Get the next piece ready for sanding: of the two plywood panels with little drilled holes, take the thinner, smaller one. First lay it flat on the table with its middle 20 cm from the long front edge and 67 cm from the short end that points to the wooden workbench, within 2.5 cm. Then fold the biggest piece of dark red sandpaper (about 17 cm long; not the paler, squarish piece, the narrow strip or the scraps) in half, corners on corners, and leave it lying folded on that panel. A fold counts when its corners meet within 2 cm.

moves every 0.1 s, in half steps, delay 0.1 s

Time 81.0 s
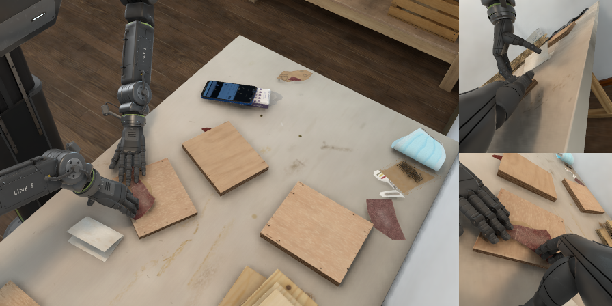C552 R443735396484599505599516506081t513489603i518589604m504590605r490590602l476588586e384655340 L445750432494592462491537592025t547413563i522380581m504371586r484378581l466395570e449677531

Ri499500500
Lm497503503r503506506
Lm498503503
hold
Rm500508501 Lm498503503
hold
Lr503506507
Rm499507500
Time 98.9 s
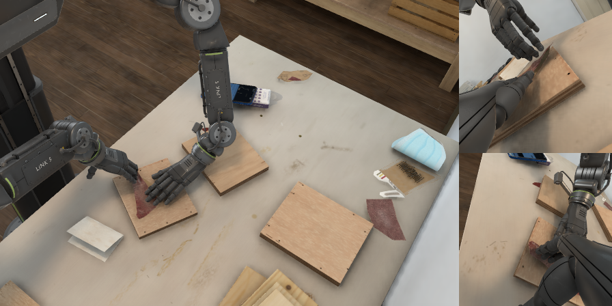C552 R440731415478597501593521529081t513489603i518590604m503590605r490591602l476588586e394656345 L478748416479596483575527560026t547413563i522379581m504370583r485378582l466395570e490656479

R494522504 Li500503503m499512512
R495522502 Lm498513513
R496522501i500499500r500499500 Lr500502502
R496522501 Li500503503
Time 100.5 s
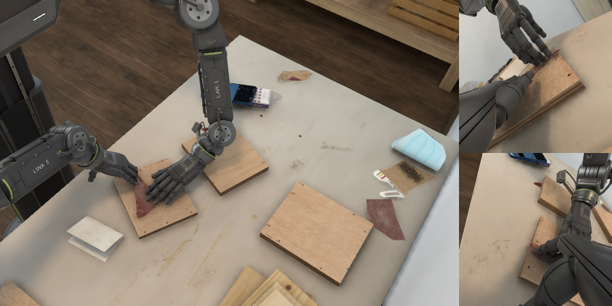C552 R440735415483599501595516528081t513489603i518590604m503588606r489591602l476588586e393659347 L478748416479596482575527560025t547413563i522380582m504371585r485379583l466395570e490656479

Rm502506501r501499500 Li500501502r500501500
Lr500501499
Rm502507501 Lm498515514r500499497
Lr500497495
Li501501501r500497495
Rm502508500 Lr499497494
Lm497516514r499498496
Li500501501r500499498
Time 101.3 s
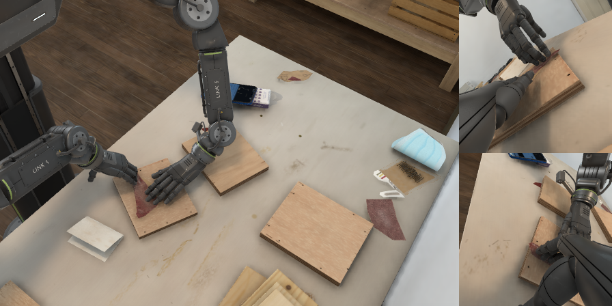C552 R440735415483599501595516528081t513489603i518590604m503589605r490590602l476588586e393659346 L478748416479596482575527560025t547413563i522380582m504370585r485378582l466395570e490656479

hold
Rm502508500 Lm497516514
Li501500500r500499499
Lm497517514r500499498
Lr500498497
hold
Lr500499498
Rm502508500
Rm502508500 Lr500498497
Rm502508501 Lr500498496
Lm497517515r500498497
Lr500498496
Lr500498496
Lr500498495
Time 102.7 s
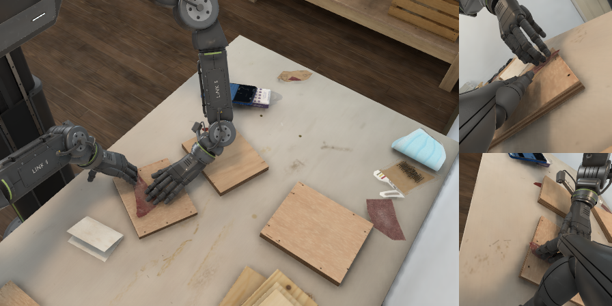C552 R440735415483599502595516528081t513489603i518590604m504590605r490591602l476588586e393659346 L478748416479596482575527560025t547413563i523380582m504371585r485379583l466395570e490656479

Li499500500r500498497
hold
Lr500501502
hold
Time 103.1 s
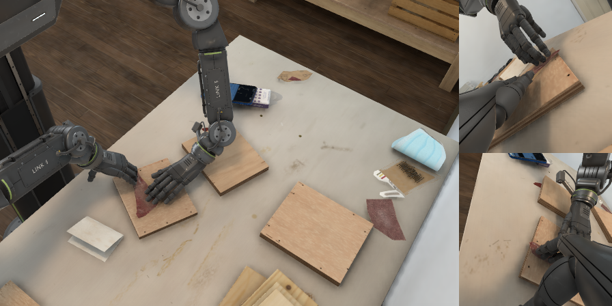C552 R440735415483599502595516528081t513489603i518590604m504590606r490591602l476588586e393659346 L478748416479596482575527560025t547413563i522379581m503371585r485377580l466395570e490656479

hold
R494514498 Li500501500
R494504498 L501508498m498517516
R496492499 L501506498
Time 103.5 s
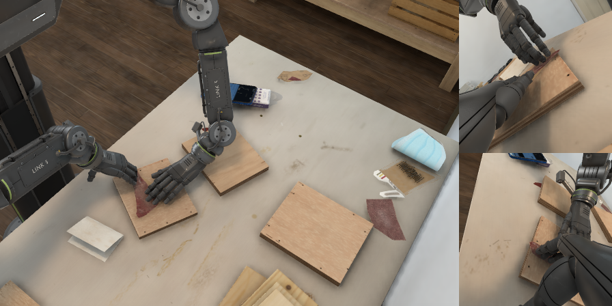C552 R440735415483598501595516528081t513489603i518590604m504591606r490591602l476588586e393659346 L478748416479596482575527560025t547413563i522380581m503371585r485378582l466395570e490656479

R496480501m501506499 L501504498
R496466499m500503498 L500500500i500500501
R491454497m499499499 L500498500m497516514
R484450490m499494500 L500498500i500499500m497516514
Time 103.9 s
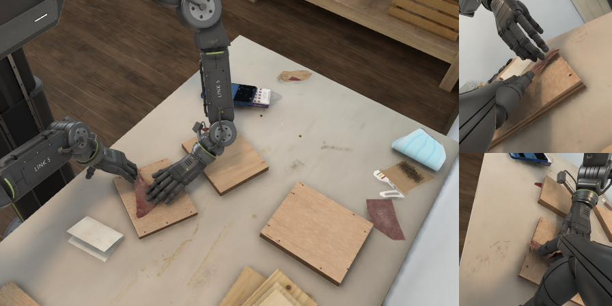C552 R439731415479598501594520529081t513489603i518590604m505597605r490591602l476588586e394657346 L478748416479596482575527560025t547413563i522380581m504372587r485378582l466395570e490655479

R478454486m499494500 L504502499m497514512
R478462486 L510504497m497514511
R481474487e490476481 L515504493m497513510
R488486491 L520506490m497512509
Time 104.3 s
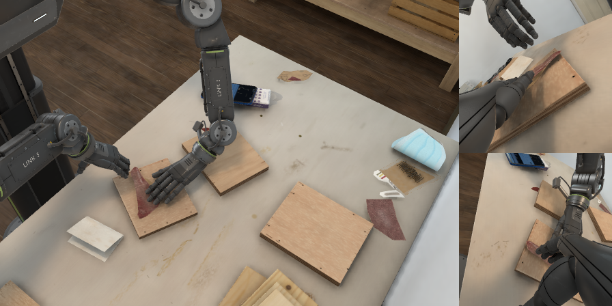C552 R436723413478598501594521529081t513489603i518590604m504590605r490591602l476588586e391652342 L479747416480597483575526560024t547413563i522379581m504374589r485378582l466395570e491654479

L519506490
L516506491m497510508
L510504495m497509508
L505496498
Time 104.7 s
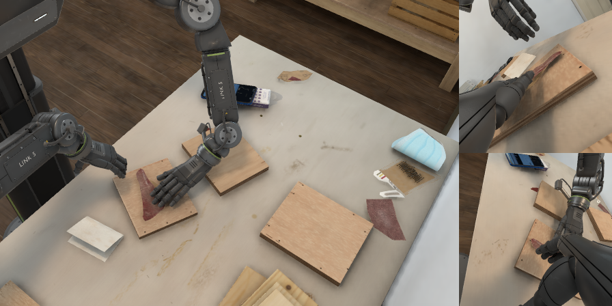C552 R435722412478598501593521529081t513489603i518590604m504590605r490591602l476588586e391650340 L482747414480597483575526560024t547413563i522379581m504374589r485378582l466395570e490655477

L503486499m497508507
L502474501m497507506
L505462504m499504504
R497500501 L516454514m500501501
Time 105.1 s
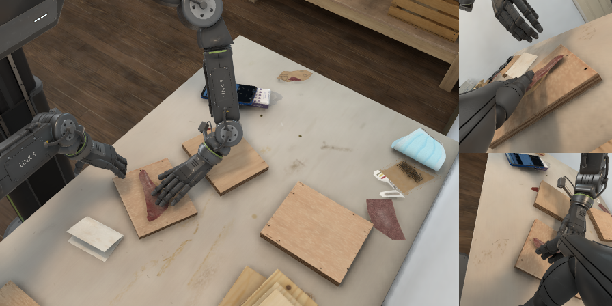C552 R435722412478597501593521529081t513489603i518590604m504590605r490591602l476588586e391650340 L483744414481597484575525561021t547413563i522379581m501380594r485378582l466395570e491653477

L530452523m502494495
L541462534m502493493
L540472536m502493493
L529484525m501496495
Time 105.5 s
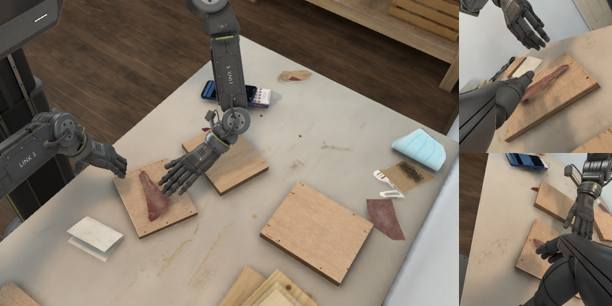C552 R435722412478597501593521529081t513489603i518590604m504590605r490591602l476588586e391650340 L487738417482597484575524561023t547413563i522379581m502376590r485378582l466395570e495647482

L514492514
hold
hold
hold
R497500501
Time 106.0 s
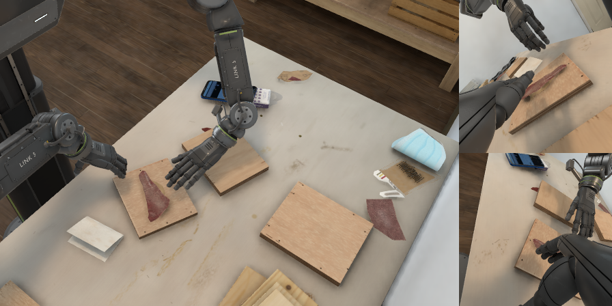C552 R435722412478597501593521529081t513489603i518590604m504590605r490591602l476588586e391650341 L491736420481597485575524561025t547413563i522379581m503372585r485378582l466395570e495645484

hold
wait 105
R493482485 L502480511
R488464468 L506462524
R483444447 L512440538
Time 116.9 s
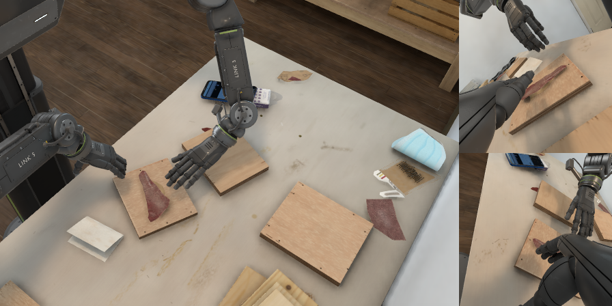C552 R435721411478597501593521529081t513489603i518590604m504590605r490591602l476588586e390650340 L491735421481597485575524561025t547413563i522379581m503372585r485378582l466395570e496645484

R480434438 L513428545
R479428433 L514422550
R479430435 L515424548
R482438443 L512434543
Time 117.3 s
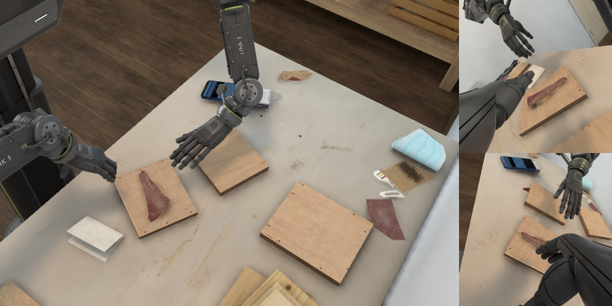C552 R431710401478598501594521529081t513489603i518590604m504590605r490591602l476588586e382641333 L494723428482597484575524561025t547413563i522379581m503372585r485378582l466395570e499636493

R485450454 L509448533e500472542
R491468471 L505466521
R494484487
Re503488499
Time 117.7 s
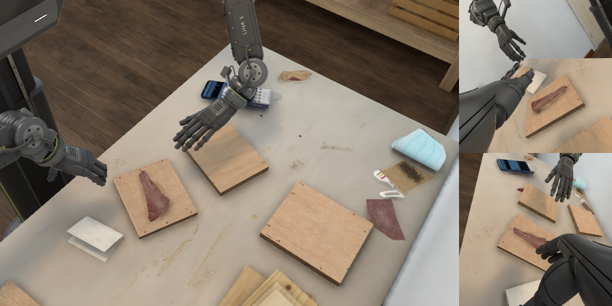C552 R429703394478598501594521529081t513489603i518590604m504590605r490591602l476588586e373632329 L496715433482597484575524561025t547413563i522379581m503372585r485378582l466395570e499630501

hold
hold
hold
hold
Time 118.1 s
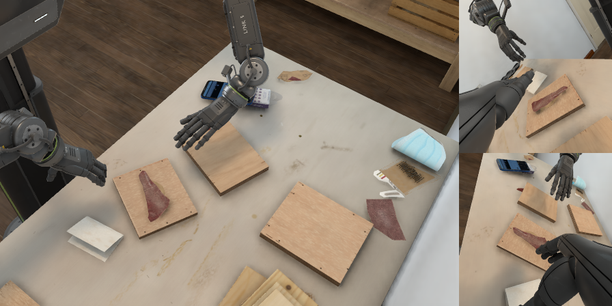C552 R429702393478597501593521529081t513489603i518590604m504590605r490591602l476588586e373631329 L496715433481597485575524561025t547413563i522379581m503372585r485378582l466395570e499629502

hold
hold
L499498502
hold
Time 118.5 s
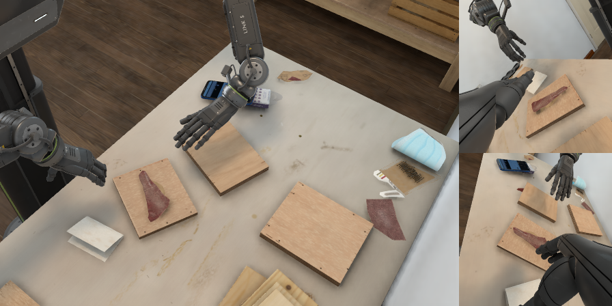C552 R429702393478597501593521529081t513489603i518590604m504590605r490591602l476588586e373631329 L496715433481597485575524561025t547413563i522379581m503372585r485378582l466395570e499629502

hold
L497498501
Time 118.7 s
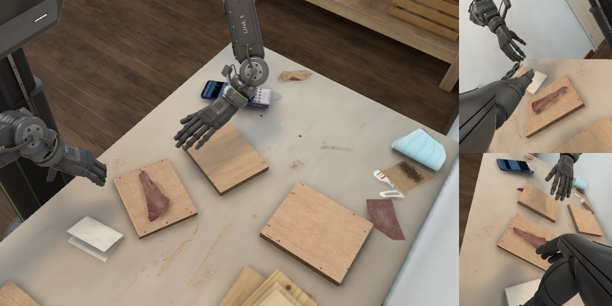C552 R429702393478597501593521529081t513489603i518590604m504590605r490591602l476588586e373631329 L496714433481597485575524561025t547413563i522379581m503372585r485378582l466395570e499629502

hold
hold
hold
hold
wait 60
done
